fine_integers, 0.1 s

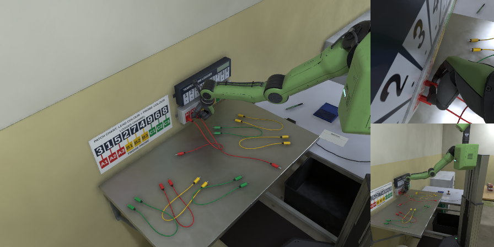R 649 -359 71, 62 22 -75, -45 -69 -57, 1, tips 17 36 106, 18 58 107, 7 45 62, -11 43 56. Base. Camera 360 767 1030, 22 -73 -65, -97 -22 -8
64908,-35863,7136,-24280,8911,-7460,87,1693,3571,10565,1841,5766,10745,668,4549,6240,-1064,4288,5564,0,0,0

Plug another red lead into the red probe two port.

65650,-36094,7358,-23769,9726,-7894,0,2091,5776,9065,2342,3666,9240,670,4547,6249,-1066,4284,5572,16,0,-4
